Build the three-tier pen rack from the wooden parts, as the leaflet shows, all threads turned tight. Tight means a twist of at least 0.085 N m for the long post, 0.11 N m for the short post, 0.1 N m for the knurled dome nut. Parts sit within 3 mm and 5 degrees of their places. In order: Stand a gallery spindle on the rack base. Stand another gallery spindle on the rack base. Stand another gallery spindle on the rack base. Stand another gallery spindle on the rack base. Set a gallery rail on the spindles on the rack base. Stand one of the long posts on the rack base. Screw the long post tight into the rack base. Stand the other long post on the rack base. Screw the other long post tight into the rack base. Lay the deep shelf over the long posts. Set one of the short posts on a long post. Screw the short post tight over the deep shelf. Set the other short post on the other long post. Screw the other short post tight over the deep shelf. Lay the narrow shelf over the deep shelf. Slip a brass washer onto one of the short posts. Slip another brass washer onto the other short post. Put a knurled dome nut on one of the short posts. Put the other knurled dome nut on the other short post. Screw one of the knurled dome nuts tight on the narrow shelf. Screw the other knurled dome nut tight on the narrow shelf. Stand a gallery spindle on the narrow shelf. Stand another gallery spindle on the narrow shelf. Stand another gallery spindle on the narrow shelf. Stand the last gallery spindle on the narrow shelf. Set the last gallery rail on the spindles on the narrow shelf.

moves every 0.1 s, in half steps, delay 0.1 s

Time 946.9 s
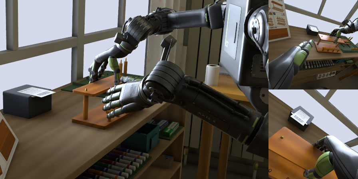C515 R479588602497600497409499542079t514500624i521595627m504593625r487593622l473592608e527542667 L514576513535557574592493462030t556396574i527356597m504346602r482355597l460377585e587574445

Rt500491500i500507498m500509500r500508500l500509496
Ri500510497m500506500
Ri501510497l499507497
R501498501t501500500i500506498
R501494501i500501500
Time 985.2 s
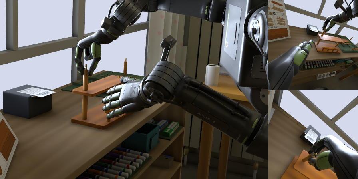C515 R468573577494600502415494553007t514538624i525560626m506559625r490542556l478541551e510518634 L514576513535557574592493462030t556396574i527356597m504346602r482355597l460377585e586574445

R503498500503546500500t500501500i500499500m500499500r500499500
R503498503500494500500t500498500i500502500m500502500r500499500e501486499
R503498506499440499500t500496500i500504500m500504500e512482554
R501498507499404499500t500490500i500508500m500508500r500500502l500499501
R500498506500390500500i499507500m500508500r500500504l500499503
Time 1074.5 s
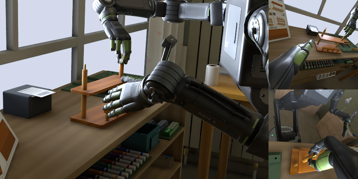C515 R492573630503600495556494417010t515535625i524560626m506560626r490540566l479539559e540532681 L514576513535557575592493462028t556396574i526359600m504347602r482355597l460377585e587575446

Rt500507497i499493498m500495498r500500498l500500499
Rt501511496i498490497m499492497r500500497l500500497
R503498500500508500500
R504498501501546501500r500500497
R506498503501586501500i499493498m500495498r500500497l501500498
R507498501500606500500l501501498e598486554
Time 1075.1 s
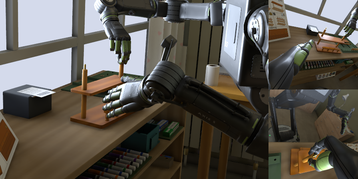C515 R492573630502600495536495407007t515535624i524558626m506558625r491540562l479540556e548531687 L514576513535557575592493462028t556396574i526359600m504347602r482355597l460377585e587575446

R508500500500610500500r499500497l500501498
R507500499499604501500r499500497l500500498
R506500497499596501500
R506500497500588500500t504511497r500501497l500501498
R506500497501582501500
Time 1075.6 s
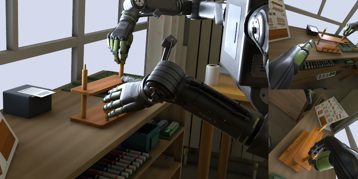C515 R493573630497600495446494416007t514536624i524557626m506559625r490540559l479540553e569528695 L514576513535557575592493462028t556396574i526359600m504347602r482355597l460377585e587575446

R504500496501578501500
R504500496500576500500t504511496r500501499l500501499
R504502496500578500500
R503502494501582501500
R501500493501592501500r500502499
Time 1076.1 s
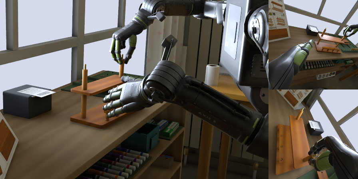C515 R493573629494600499402494480007t514536624i524557626m506559625r490542556l478542551e568528695 L514576514535557574592493462028t556396574i526359600m504347602r482355597l460377585e587575446

R500500494500604500500e398514464
R499500493501610501500
R497500492503608500500t503509498e368512429
R499498493503574500500t501504499i499498499m500498499e409502444
Rt500499500i500501500m500501500
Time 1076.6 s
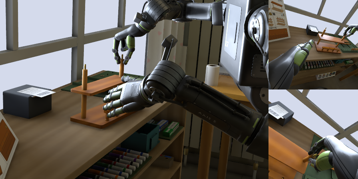C515 R493573629495600503420494560007t515536624i524557626m506559626r490543556l478542551e542531683 L514576514535557574592493462028t556396574i526359600m504347602r482355597l460377585e587575446

R500498500501470499500t500497500i500504500m500503500
R501500504501420499500t500495500i500505500m500504500
R503498506500398500500t500492500i500510500m500507499r500500503l501498502
R504498507500396500500t500492500i500507500m500505500r500498505l500499503
R503498506499402499500t500496500r500496505l501498505
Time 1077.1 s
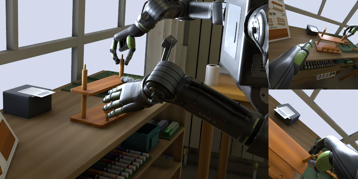C515 R493573629495600501401494514021t515529624i524564626m506566625r490543557l478541552e561529693 L514576513535557575592493462028t556396574i526359600m504347602r482355597l460377585e587575446

R500498503497410500500r500498505l500499503
R497498503497416500500r500500504
R499498504499420501500r500501503l500500502
R499498504499422501500r500500502
R497498503497422500500r500500502
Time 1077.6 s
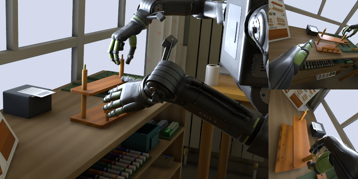C515 R493573630495600497421495439025t515527624i524567626m506567626r490541564l478540557e571527695 L514576513535557575592493462028t556396574i526359600m504347602r482355597l460377585e587575446

R496498501497418500500l500500502
R497496500497412500500r500500501e446504486
R500498500500406500500
R497496500500396500500l501499501
R499498499499390499500
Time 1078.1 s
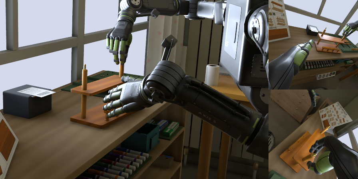C515 R492573630499600494489494401025t515527624i524567626m506567626r490541566l478540559e555530690 L514576514535557574592493462028t556396574i526359600m504347602r482355597l460377585e587575446

R499498499499388499500e396506443
R500498500500408500500t500505500i500494500m501494500
R501498499503450500500
Ri500494499m500494499
Rt500504500i500496499m500494499
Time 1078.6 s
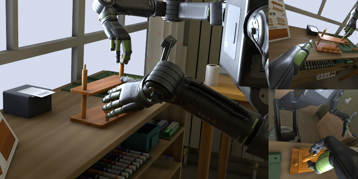C515 R492573630503600495558494419017t515531624i524562626m507562626r490541566l479539560e539531681 L514576513535557574592493462028t556396574i526359600m504347602r482355597l460377585e587575446

R503498503500500500500t500504500i500499500m500497500
Rt500504500m500499500
Rt500504500m500500499
Rt500504500m500500499
Rt500504500
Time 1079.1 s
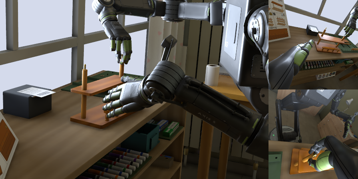C515 R492573630504600495558494419010t515537625i524562626m507562626r490541566l479539560e539531681 L514576513535557574592493462028t556396574i526359600m504347602r482355597l460377585e587575446

Rt500501499i499497499m500497499
Rt501505498i499495498m500495498r500500499l500500499
Rt501509497i499493498m499493498r500500497l500500497
Rt501510496l501500497
Rt501508497m500495498r500500497
Rt501506498i499496499m500497498r500500497l501501497
hold
Rt501507498i499495498m500496498r499500497
R503498500500522500500t501506499i499495499m500497499r499500497l500500498
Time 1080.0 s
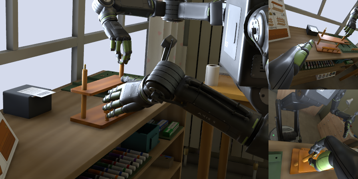C515 R492573630504600495558494419008t515537624i524560625m506560625r490540560l480540554e539531681 L514576513535557575592493462028t556396574i526359600m504347602r482355597l460377585e587575446

R504498501501564501500l500500498
R509500503501598501500t501506498r500501498
R510500501499610501500t501507498r500501498l500501499
R508500500499610501500t502508497m500496498l500501499e599480544
R506500497500600500500t503509497i498495498m500495498r500501499
